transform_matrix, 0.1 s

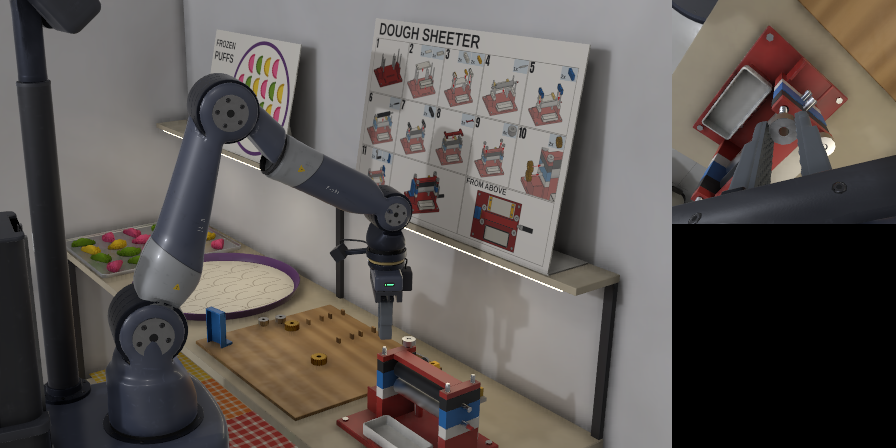R 474 -29 993, 0 1 -100, 38 93 1, 22. Base. Camera -227 -1352 1669, 40 87 -31, 91 -42 0
matrix: -0.927 0.375 0.000 0.474 0.375 0.927 0.006 -0.029 0.002 0.006 -1.000 0.993; gripper: 0.022
base: 0.000 0.000 0.000

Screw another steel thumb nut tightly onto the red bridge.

matrix: -0.927 0.375 0.000 0.475 0.375 0.927 0.006 -0.029 0.002 0.006 -1.000 0.991; gripper: 0.014
